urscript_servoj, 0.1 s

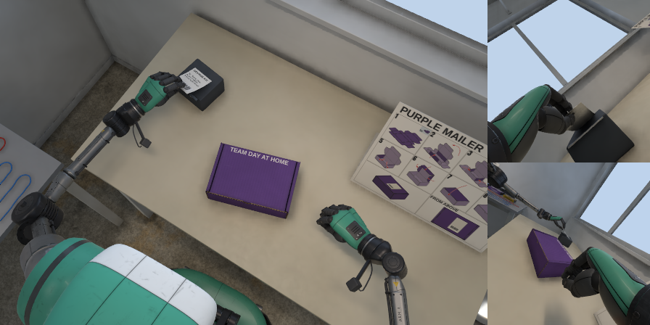R joints 37 80 -42 106 -36 46 107, 464 -227 117, 13 48 -87, 40 78 49, 0, tips 15 41 123, 21 51 125, 4 50 125, -12 50 122, -28 53 109. L joints 27 52 -24 81 2 23 45, 658 328 119, 83 -29 -47, -38 31 -87, 0, tips 15 -43 123, 20 -55 125, 4 -52 125, -12 -47 121, -28 -51 109. Torso joints 240. Base. Camera 161 -154 1197, 31 17 -93, 45 -89 -1
servoj([0.6522, 1.4034, -0.7298, 1.8555, -0.6298, 0.7957, 1.8694]) # right
rq_move(255) # right
set_thumb([0.015, 0.041, 0.123]) # right
set_index([0.021, 0.051, 0.125]) # right
set_middle([0.004, 0.050, 0.125]) # right
set_ring([-0.012, 0.050, 0.122]) # right
set_little([-0.028, 0.053, 0.109]) # right
servoj([0.4709, 0.9089, -0.4151, 1.4050, 0.0317, 0.4021, 0.7874]) # left
rq_move(255) # left
set_thumb([0.015, -0.043, 0.123]) # left
set_index([0.020, -0.055, 0.125]) # left
set_middle([0.004, -0.052, 0.125]) # left
set_ring([-0.012, -0.047, 0.121]) # left
set_little([-0.028, -0.051, 0.109]) # left
set_torso([0.240])
set_base([0.000, 0.000, 0.0000])

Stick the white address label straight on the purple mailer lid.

servoj([0.6528, 1.4025, -0.7303, 1.8546, -0.6307, 0.7963, 1.8705]) # right
set_thumb([0.015, 0.044, 0.122]) # right
set_index([0.021, 0.049, 0.125]) # right
servoj([0.4972, 0.9901, -0.4200, 1.4966, 0.0529, 0.3304, 0.8503]) # left
set_thumb([0.016, -0.053, 0.119]) # left
set_index([0.020, -0.048, 0.122]) # left
set_middle([0.004, -0.047, 0.123]) # left
set_base([0.000, 0.000, -0.0002])
